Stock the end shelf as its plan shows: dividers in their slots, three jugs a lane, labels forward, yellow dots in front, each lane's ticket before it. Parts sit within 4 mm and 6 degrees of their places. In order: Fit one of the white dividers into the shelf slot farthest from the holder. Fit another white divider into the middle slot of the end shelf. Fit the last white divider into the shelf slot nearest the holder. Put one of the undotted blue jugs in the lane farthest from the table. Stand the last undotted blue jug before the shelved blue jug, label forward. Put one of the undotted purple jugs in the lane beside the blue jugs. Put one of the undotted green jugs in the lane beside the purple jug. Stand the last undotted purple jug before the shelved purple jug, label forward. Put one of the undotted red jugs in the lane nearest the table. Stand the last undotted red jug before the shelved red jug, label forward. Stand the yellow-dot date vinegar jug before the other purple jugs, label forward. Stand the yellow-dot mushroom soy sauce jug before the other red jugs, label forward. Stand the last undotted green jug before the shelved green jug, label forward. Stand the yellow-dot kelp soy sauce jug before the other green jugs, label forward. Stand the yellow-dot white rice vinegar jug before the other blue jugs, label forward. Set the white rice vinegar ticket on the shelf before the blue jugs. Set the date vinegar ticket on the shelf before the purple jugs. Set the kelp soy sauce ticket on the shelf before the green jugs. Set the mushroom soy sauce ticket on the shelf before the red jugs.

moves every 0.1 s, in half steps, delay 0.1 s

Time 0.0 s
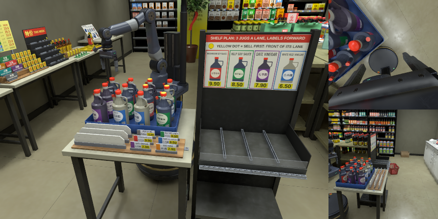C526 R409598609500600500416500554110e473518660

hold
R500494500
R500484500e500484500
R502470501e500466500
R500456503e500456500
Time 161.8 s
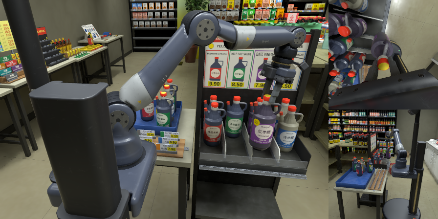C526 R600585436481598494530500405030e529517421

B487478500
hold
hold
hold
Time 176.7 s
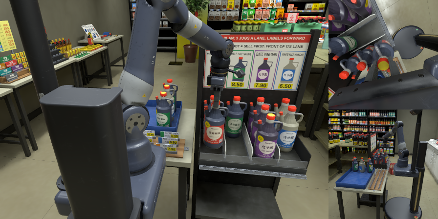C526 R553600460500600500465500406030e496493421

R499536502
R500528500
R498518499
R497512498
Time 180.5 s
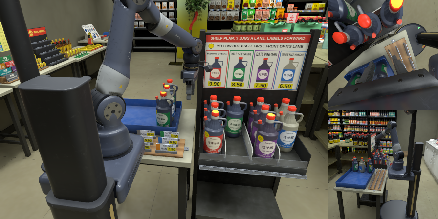C526 R526599491500600500466500406052e471494446

hold
hold
hold
hold
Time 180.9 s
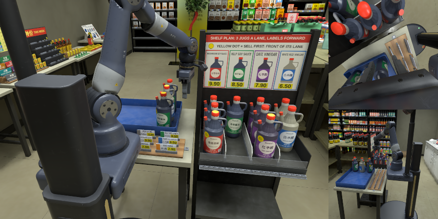C526 R525599492500600500466500406052e469494448

hold
hold
hold
R493500530
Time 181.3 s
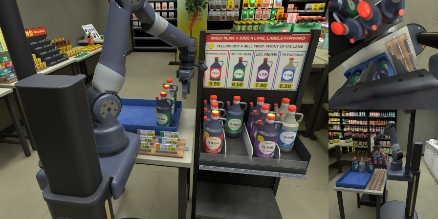C526 R525599492500600500466500406052e469494448

R486500564
R479498596500498500500
R475498613500496500500
R473500622500496500500
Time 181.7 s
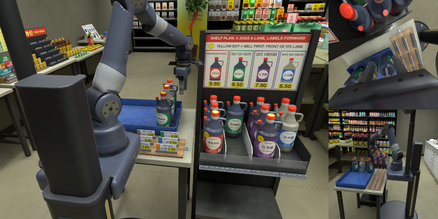C526 R520598514500600500467500405052e471497457

R473500626
R471500628502496501500
R471498625
R474498624502496501500
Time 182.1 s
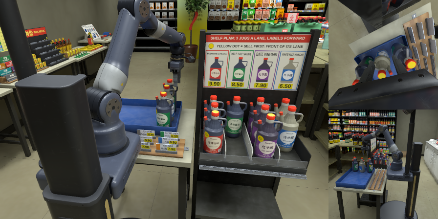C526 R514598539499600500469499405052e473506474

R473498622
R476500608503498500500
R479500594503498500500
R484498573500498500500
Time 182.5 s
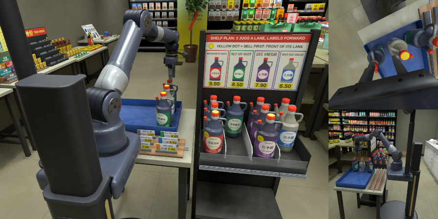C526 R509599563499600500471500404052e473520489

R488498551500498500500
R495498524
R498498506
hold
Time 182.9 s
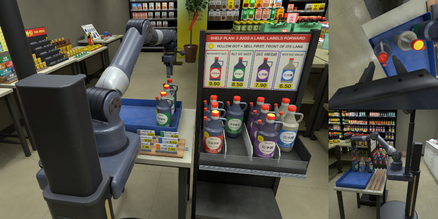C526 R507599570499600499472499404052e474525494

R501498498
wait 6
R501496496
hold
R501498498
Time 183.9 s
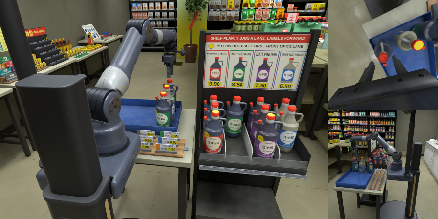C526 R508598570499600500472500404052e474525494

hold
R500502497
R498520496500498500500
R497538498
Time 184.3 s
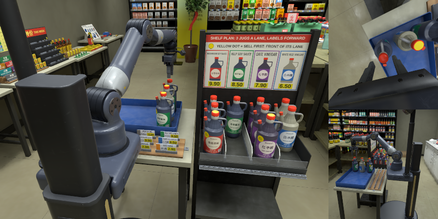C526 R508599570499600500472500404052e474526494

R498546499502498501500
R501540498
R501524496
hold
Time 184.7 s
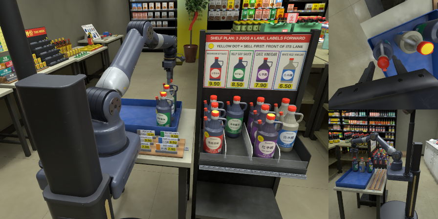C526 R508609570498600500474500404052e474527495

hold
hold
hold
R500500497500500500460
R500500497500500500460
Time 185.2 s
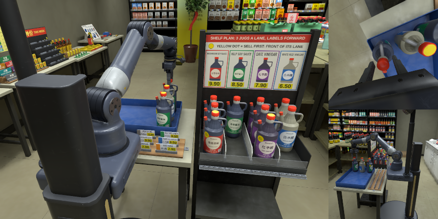C526 R507609570499600500473500404052e474527495

R500498500500500500460
R500498500500500500460
R500498497
hold
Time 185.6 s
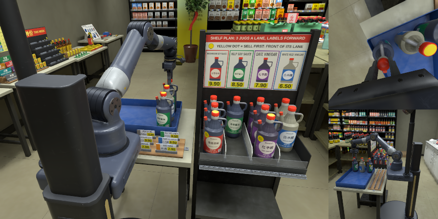C526 R507609570499600500474500404030e474528496

R500482497
R500454497
R498414499501500498500
R496378499
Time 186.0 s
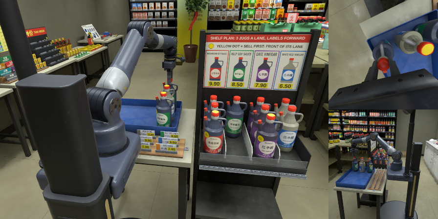C526 R507603570498600499474499404030e474525494

R468388494503498500500
R423430484
R389468469500496500500
R381484456499496502500
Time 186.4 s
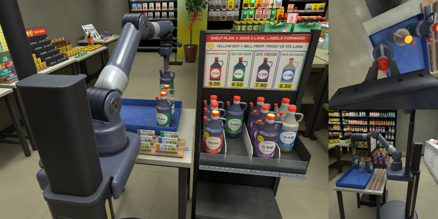C526 R493585567499600501475500403030e465514487

R395490436499496502500
R414492410500496500500
R438492391498496499500
R454492380497494500500
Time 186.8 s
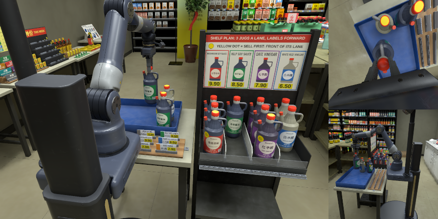C526 R475585552499600501478501402030e454499471

R466492376499494502500
R477492375499496502500
R488492370500496500500
R498492370498496499500
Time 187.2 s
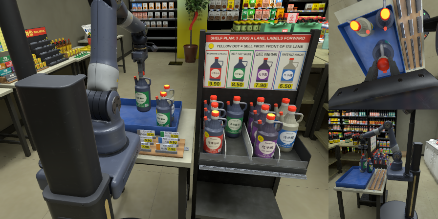C526 R468585526499600501482500402030e448490448

R513492373497496500500
R525494377499496502500
R536494390500496500500
R542492405
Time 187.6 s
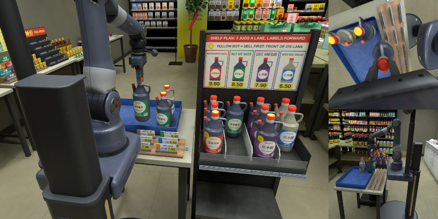C526 R471585499499600501485500401030e443487427

R541492426500498500500
R535494449500498500500
R524494470
R514492488
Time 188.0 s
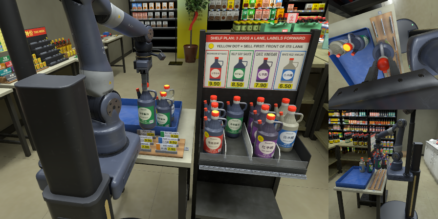C526 R479585484499600500486500401030e439487421

R506492499
hold
hold
hold
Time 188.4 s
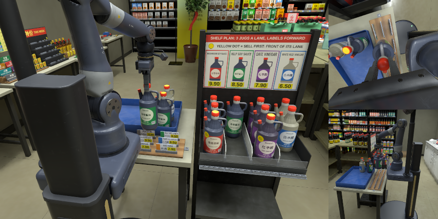C526 R480585483499600500486500401030e439487421

hold
hold
hold
R502496501
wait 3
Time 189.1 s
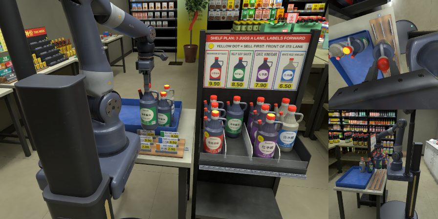C526 R480585483499600500486500401030e439487421

B497497500
B490489500
B480478500
B470468500
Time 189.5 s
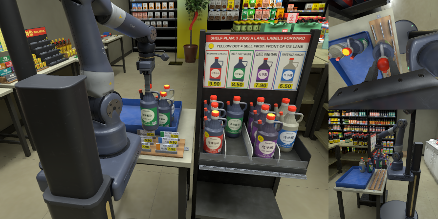C526 R483585479499600500486500401030e443487416

B464462501
B462459501
B463460501
B467465500
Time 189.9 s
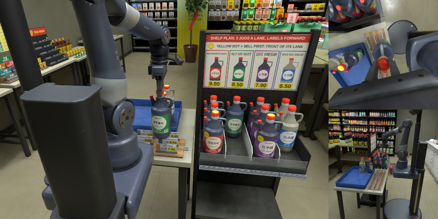C526 R498585459499600500486500401030e457487397

B474472500
B485483500
hold
hold
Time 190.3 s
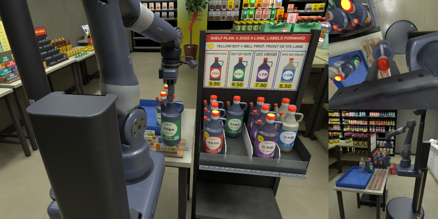C526 R505585450499600500486500401030e464487388

hold
hold
hold
R523494485
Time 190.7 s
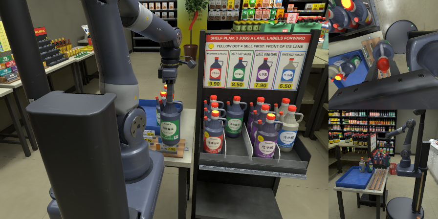C526 R504585451499600500486500401030e463487389

R551494470500498500500
R582494456
R598494447500498500500
R609494446500496500500
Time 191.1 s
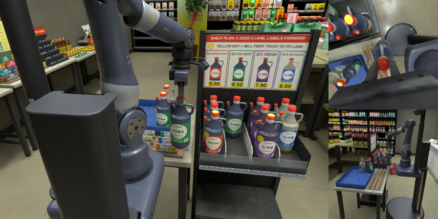C526 R520585442499600501488501401030e465487392

R614494449498496499500
R615494455498496499500
R617494461500496500500
R620494468500496500500
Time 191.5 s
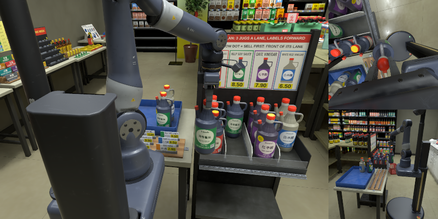C526 R545585432499600500491500400030e478488399

R620494481498494499500
R617496509500494497500
R609498540501496498500
R592500574503496500500
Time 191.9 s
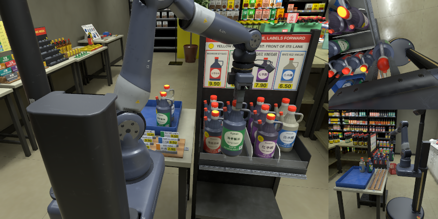C526 R570585434499600500494500400030e498493406

R568502597501496498500
R546500613501496498500
R530500616500496500500
R518500607500496500500
